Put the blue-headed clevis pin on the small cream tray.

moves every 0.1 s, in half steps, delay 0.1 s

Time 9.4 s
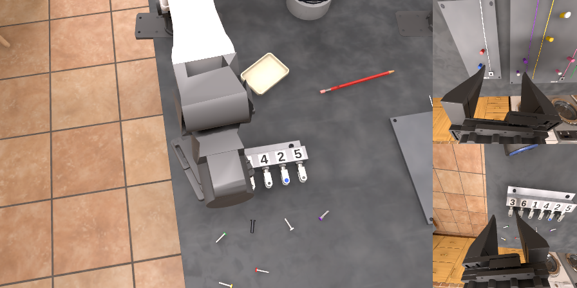C569 R487656304501600499584499554040 L617657310499600503600501501075

R573508484498430502500
R574510486498430502491
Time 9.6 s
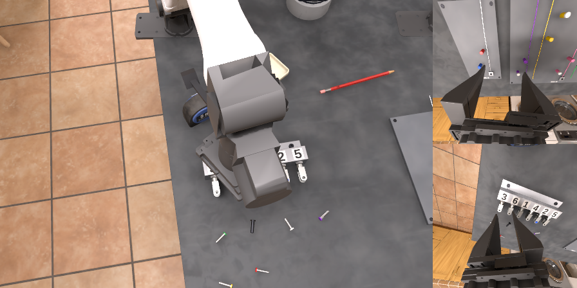C569 R494657302502600498570500572029 L617657310499600503600501501075

R579512485498428502500
R581514483498428500500
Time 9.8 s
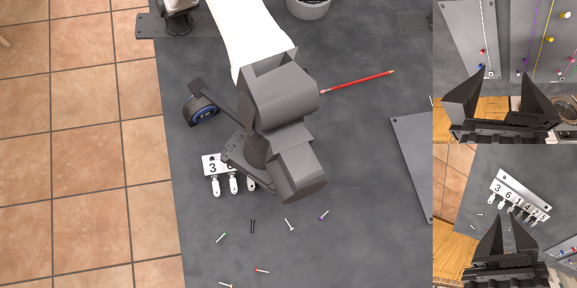C569 R502657301503600498551501586020 L617657310499600503600501501075

R583516481496430500500
R587518477494430498500
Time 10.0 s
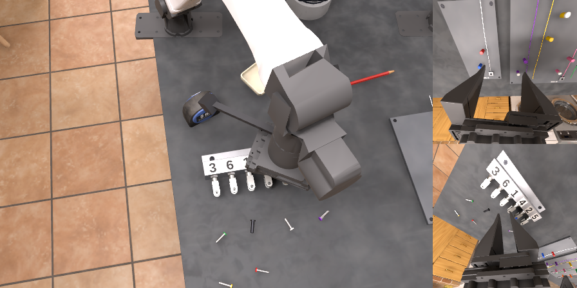C569 R510659299504600497529502596020 L617657310499600503600501501075

R581522479494434498500
R567526482496444498500
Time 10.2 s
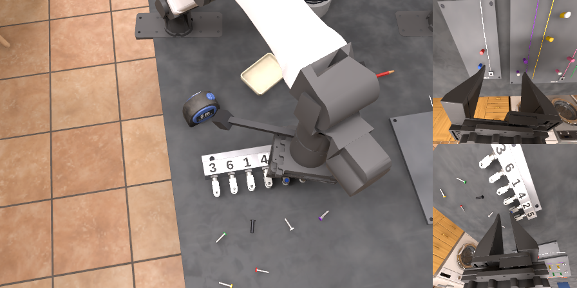C569 R517660297505600496507504600020 L617657310499600503600501501075

R548530490498458498500
R532530497500472500500
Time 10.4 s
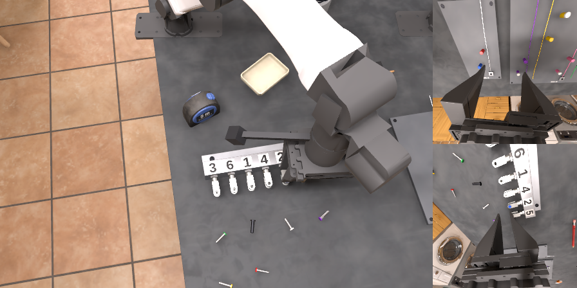C569 R521662296506600496492505600020 L617657310499600503600501501075

R520526503502482500500
R510524506
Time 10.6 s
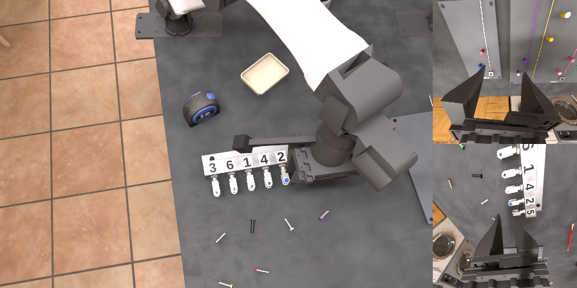C569 R523663296506600495486506599020 L617657310499600503600501501075

hold
hold
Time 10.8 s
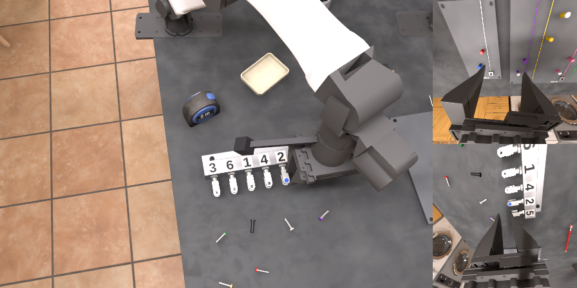C569 R523664296506600496485505599020 L617657310499600503600501501075

R508514502
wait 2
R508514504502500498500
R508514510500502498500
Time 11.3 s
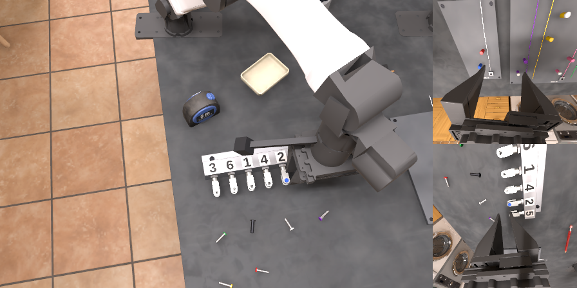C569 R523664296506600496485505599020 L617657310499600503600501501075

R506524514500504496500
R505528516500502496500
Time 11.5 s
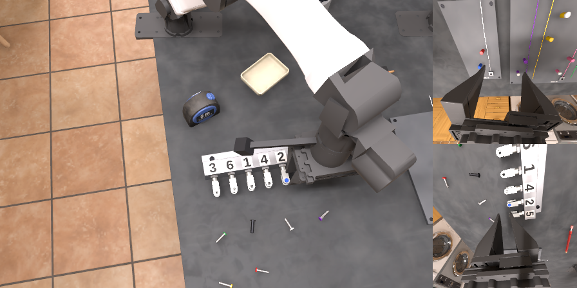C569 R523667297505600497486504599020 L617657310499600503600501501075

R508526512500500496500
R508524506500500498500
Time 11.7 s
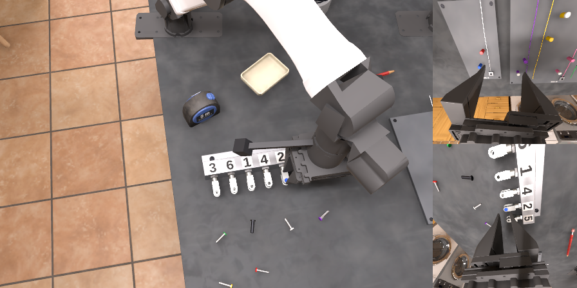C569 R522671299505600499487502599020 L617657310499600503600501501075

R508516502500500498500
hold
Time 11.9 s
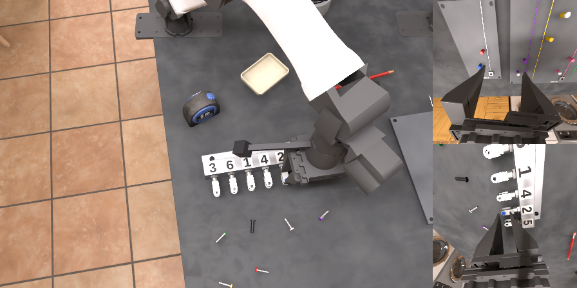C569 R522673299504600499487502599020 L617657310499600503600501501075

hold
R506508502
R502520500502500498500
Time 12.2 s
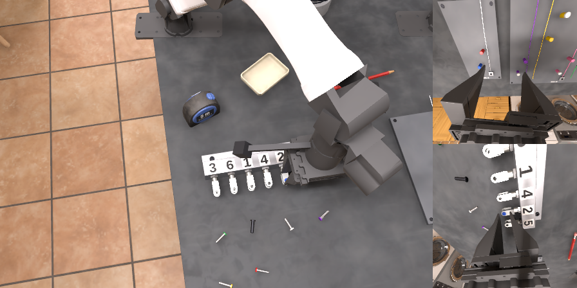C569 R523674299505600499487502599020 L617657310499600503600501501075

R498530498
R500524498
